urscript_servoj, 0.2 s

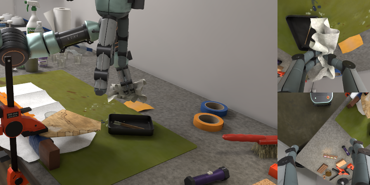R joints 105 -23 6 6 -110 -65, 632 16 359, 0 0 -100, 0 100 0, 126, tips 0 -75 146, 12 74 147, -12 74 147. L joints 42 42 63 -142 90 80, 622 571 120, 36 1 -93, -14 99 -4, 0, tips 0 5 143, 12 -9 145, -12 -8 145. Torso joints 762. Camera 706 -471 512, -4 93 -36, 99 8 9
servoj([1.8291, -0.4058, 0.1043, 0.1062, -1.9116, -1.1424]) # right
rq_move(0) # right
set_thumb([0.000, -0.075, 0.146]) # right
set_index([0.012, 0.074, 0.147]) # right
set_middle([-0.012, 0.074, 0.147]) # right
servoj([0.7301, 0.7358, 1.1020, -2.4740, 1.5690, 1.4044]) # left
rq_move(255) # left
set_thumb([0.000, 0.005, 0.143]) # left
set_index([0.012, -0.009, 0.145]) # left
set_middle([-0.012, -0.008, 0.145]) # left
set_torso([0.762])

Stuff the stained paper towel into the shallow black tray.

servoj([1.8308, -0.4062, 0.1021, 0.1071, -1.9108, -1.1417]) # right
servoj([0.8192, 0.6276, 1.0690, -2.5841, 1.6511, 1.4355]) # left
set_thumb([0.000, -0.014, 0.131]) # left
set_index([0.012, 0.009, 0.137]) # left
set_middle([-0.012, 0.009, 0.137]) # left
